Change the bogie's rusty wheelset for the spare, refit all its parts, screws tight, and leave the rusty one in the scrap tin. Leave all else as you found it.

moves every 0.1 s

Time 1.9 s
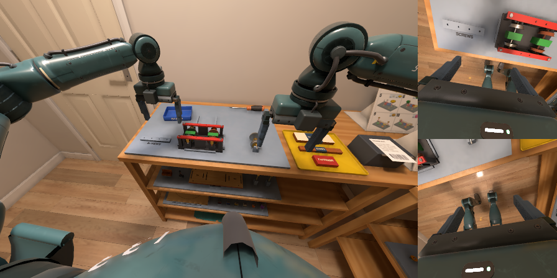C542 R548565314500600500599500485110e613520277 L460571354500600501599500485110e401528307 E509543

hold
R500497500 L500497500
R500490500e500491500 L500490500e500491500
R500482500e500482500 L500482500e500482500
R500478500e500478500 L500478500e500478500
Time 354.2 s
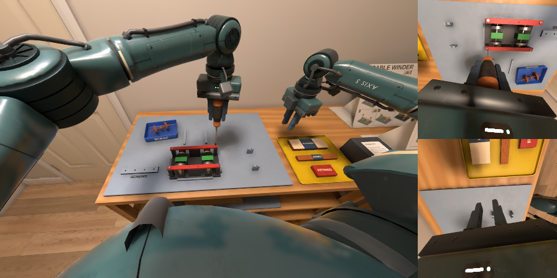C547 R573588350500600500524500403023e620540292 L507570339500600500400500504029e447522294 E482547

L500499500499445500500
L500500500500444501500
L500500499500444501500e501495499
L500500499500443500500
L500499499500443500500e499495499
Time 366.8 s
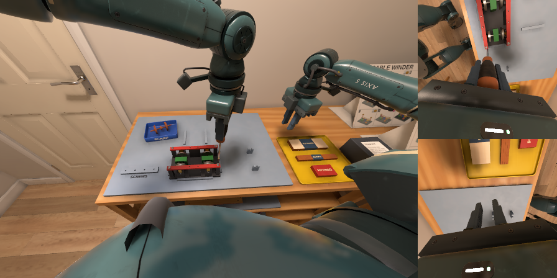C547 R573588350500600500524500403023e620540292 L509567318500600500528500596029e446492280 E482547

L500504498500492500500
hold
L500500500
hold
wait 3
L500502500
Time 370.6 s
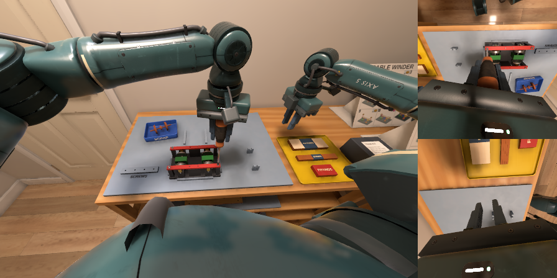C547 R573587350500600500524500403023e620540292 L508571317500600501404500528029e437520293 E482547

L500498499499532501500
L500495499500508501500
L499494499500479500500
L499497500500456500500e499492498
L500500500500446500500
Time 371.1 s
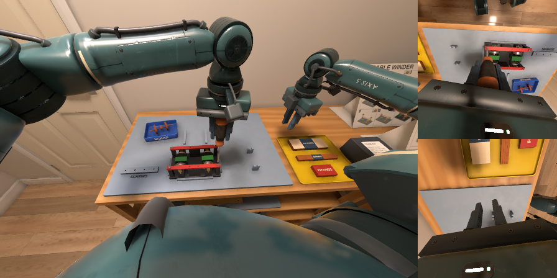C547 R573588350500600500524500403023e620540292 L508569317500600500400500502029e437519293 E482547

L500500500500443500500e501491498
L500500499500443500500
L500499499500444500500e500490497
L500500499500444500500
L500500499500443500500e501489497
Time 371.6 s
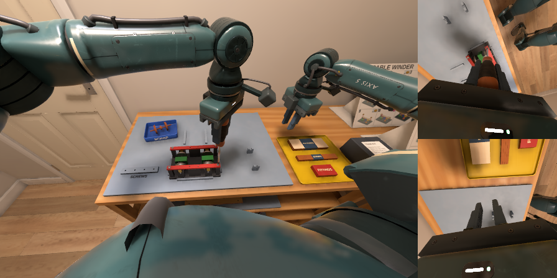C547 R573588350500600500524500403023e620540292 L508569317500600500450500413029e437515292 E482547

L500500500500443501500
L500499500500443500500
L500500499500443500500e502489496
L501500500500443500500
L501500500500444500500e504487495
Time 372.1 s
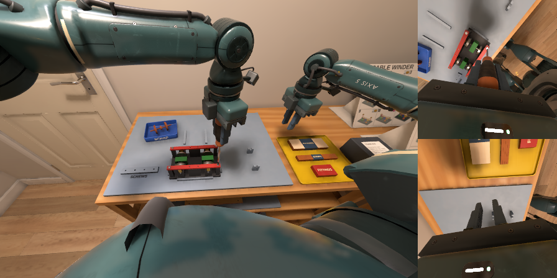C547 R573588350500600500524500403023e620540292 L508569317500600500552500415029e438509290 E482547

L501500500500444500500
L500499500500443500500e504486494
L500499500500443500500
L501500500500444500500e506486493
L501500500500444500500
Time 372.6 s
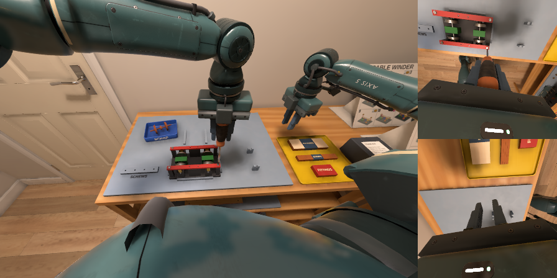C547 R573588350500600500524500403023e620540292 L509569317500600500600500505029e441501286 E482547

L500499501500443500500
L500500500500443500500e508484491
L500500500500443500500
L500500500500447501500
L500503501500468500500
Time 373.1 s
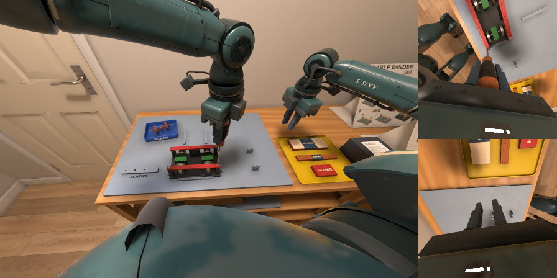C547 R573588350500600500524500403023e620540292 L509570317500600500549500587029e445494282 E482547

L500506501500489500500
L500505500500498500500
hold
hold
L500502499500525500500e497504503
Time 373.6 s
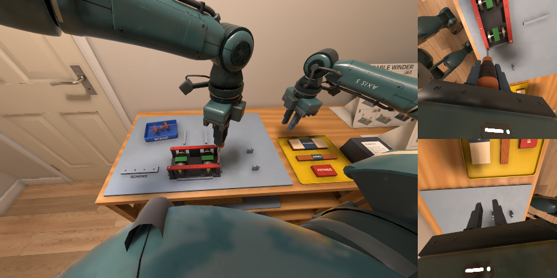C547 R573588350500600500524500403023e620540292 L509571317500600500549500587029e445494282 E482547

L500502499500549500500
L500502499500557499500e490515509
L500502500499558499500
L500502500499558499500e491516509
L500502500499558499500
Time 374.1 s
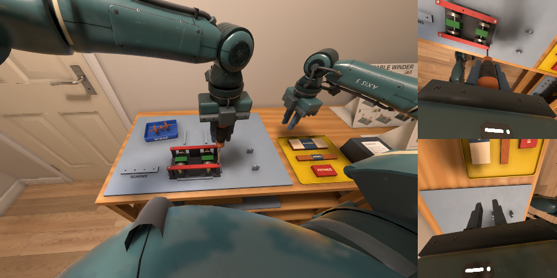C547 R573588350500600500524500403023e620540292 L508571317500600500600500500029e441501286 E482547

L500502499500558499500
L500503499500558499500e494515507
L500503500499558499500
L500503500499558500500e496515506
L500503500499558499500
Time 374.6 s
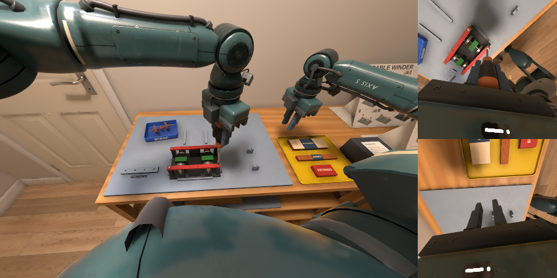C547 R573588350500600500524500403023e620540292 L508571317499600501548501412029e438508289 E482547

L499503500499559499500e496514505
L500503500499559500500
L500503499499558500500e498512504
L500503500499558500500
L499503500499558500500e498512504
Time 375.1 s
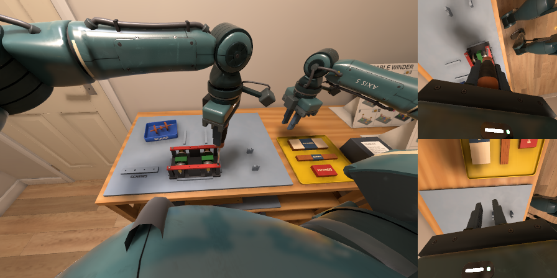C547 R573588350500600500524500403023e620540292 L508571317500600501445501417029e437514292 E482547

L499503500499558500500
L500503500499558500500e499511503
L500503500499559500500
L500503500499558500500e502510503
L500503500499558500500
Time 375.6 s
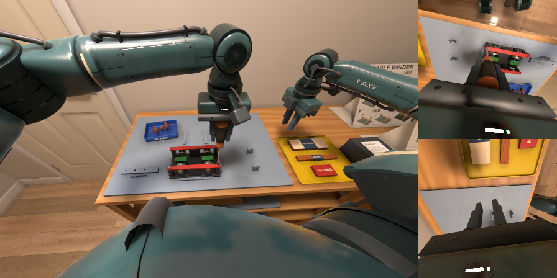C547 R573588350500600500524500403023e620540292 L508571317500600501400500509029e436519293 E482547

L500502500499554500500
L500499500499534501500e501501500
L499495499499509501500
L499495499500479500500
L499497500500456500500
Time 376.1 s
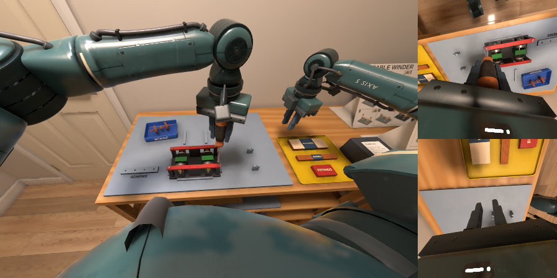C547 R573588350500600500524500403023e620540292 L508570317500600500403500525029e437520293 E482547

L499500500500446500500e500492498
L500500500500444501500
L500499499500443501500
L500500499500443500500e499490497
L500500499500444500500
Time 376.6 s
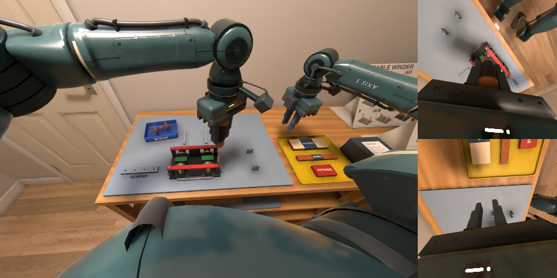C547 R573588350500600500524500403023e620540292 L508570317500600500431500428029e437515292 E482547

L500499500500444500500
L501500500500443500500e502490497
L501500500500443500500
L500500499500443501500e503486495
L500500499500443501500
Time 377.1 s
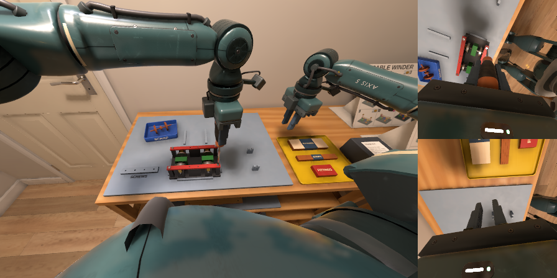C547 R573588350500600500524500403023e620540292 L508570317500600500530500405029e438510290 E482547

L501499500500444500500
L501500500500444500500e503488495
L500500500500443500500
L500499500500443500500e506486494
L500499500500443500500
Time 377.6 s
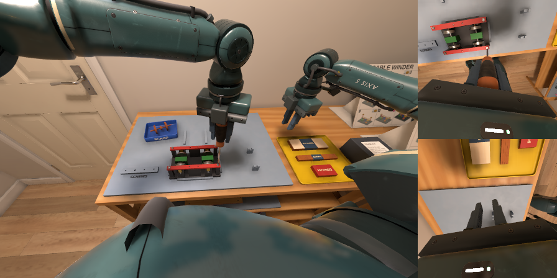C547 R573588350500600500524500403023e620540292 L508570317500600500598500481029e440503287 E482547

L501500501500443500500e507485492
L501500501500444501500
L500499500500444501500
L500500500500444500500e508485491
L500501501500447500500
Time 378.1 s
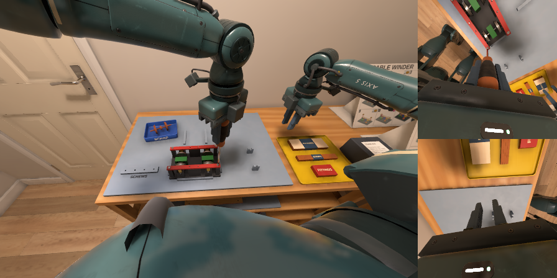C547 R573588350500600500524500403023e620540292 L509570317500600500565500576029e444495283 E482547

L500503500500467500500
L500506500500489500500
L500505500500498500500
hold
hold
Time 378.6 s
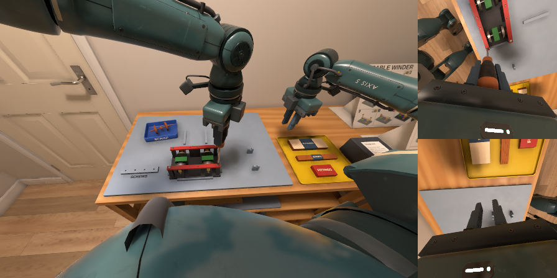C547 R573588350500600500524500403023e620540292 L509571317500600500548500588029e446494282 E482547

L500503499500525500500
L500503499500548500500e492512508
L500503499499557499500
L500503500499558499500e491516509
L500503500499558499500
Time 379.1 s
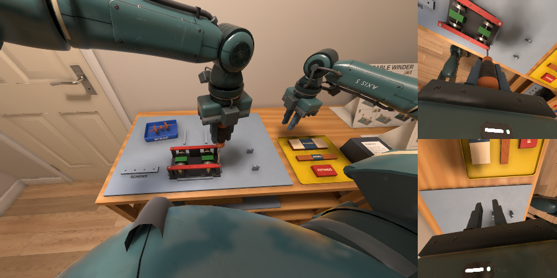C547 R573588350500600500524500403023e620540292 L509571317500600500598500519029e442499285 E482547

L500503499499558499500
L500503499499558499500e493515508
L500503499499558499500
L500503499499558499500
L500503499499558499500e495515506
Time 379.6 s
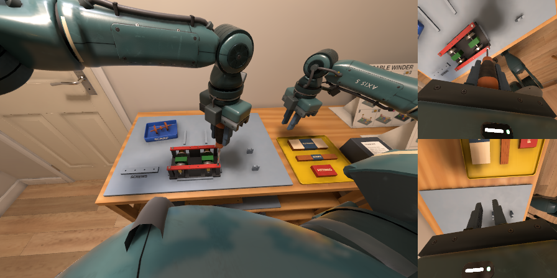C547 R573588350500600500524500403023e620540292 L508571317500600501564501423029e439507289 E482547

L500503500499558499500
L500503500499558499500
L500503500498558499500e497514505
L500503500498558500500
L500503499499557500500
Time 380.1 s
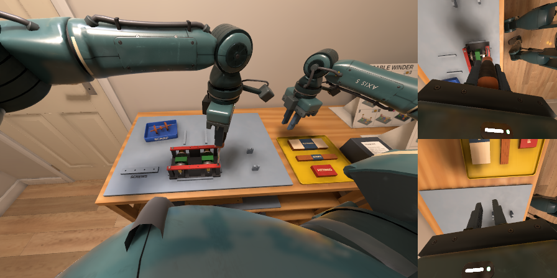C547 R573588350500600500524500403023e620540292 L508571317499600501463501407029e437513291 E482547

L500504499499557499500e497511503
L499504499498558499500e498510503
L500504500499558500500e499512503
L500504500499558500500e500512503
L500504500499558500500e500511503
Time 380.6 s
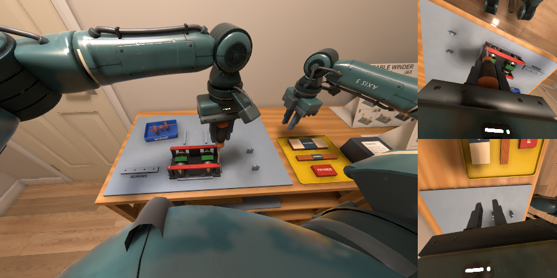C547 R573588350500600500524500403023e620540292 L508571317500600501401500488029e436518293 E482547

L500504500499558500500e500511503
L500503500499554500500e500508502
L500499500499534500500
L499496499499509501500
L499495499499479501500
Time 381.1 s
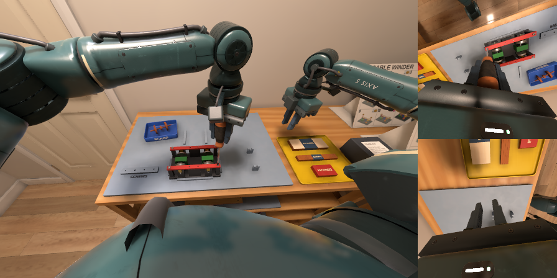C547 R573588350500600500524500403023e620540292 L508570317500600500409500542029e437520293 E482547

L499497500500456500500
L500500500500446500500e500493498
L500500500500443501500
L500499499500443501500
L500500499501444500500e499490497
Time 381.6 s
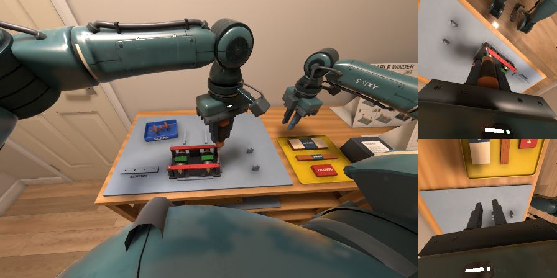C547 R573587350500600500524500403023e620540292 L508570317500600500417500444029e437517292 E482547

L500500499501443500500
L500500500500443500500e501489497
L500500500500444500500
L500500500500443500500e502488496
L501500499500443500500
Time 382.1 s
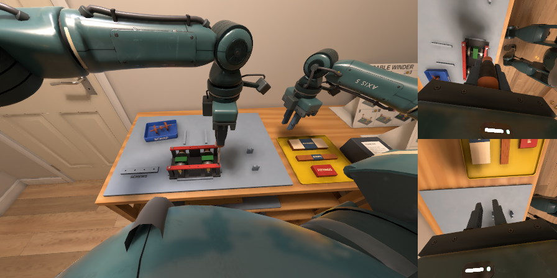C547 R573588350500600500524500403023e620540292 L508570317500600500510500400029e437511290 E482547

L501499499500443500500
L501499500500444500500e504487495
L500500500500444500500
L500500500500443500500e505486494
L500500500500443500500
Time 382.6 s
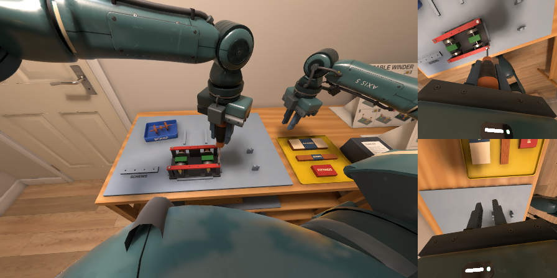C547 R573588350500600500524500403023e620540292 L508570316500600500592500461029e439504288 E482547

L500499501500443500500
L501500501500443500500e507486493
L501500500500444500500
L500499500500444500500e509484491
L500500500500443500500
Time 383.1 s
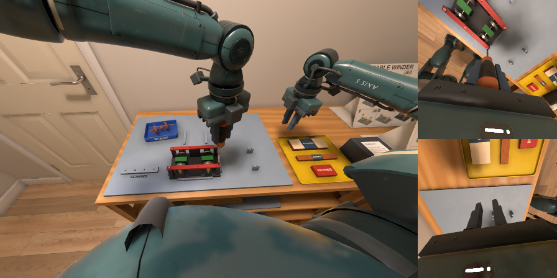C547 R573588350500600500524500403023e620540292 L509570317500600500579500562029e443496284 E482547

L500500501500447500500
L500503500500467500500e508492494
L500506500
L500505500
L500503500500500500500
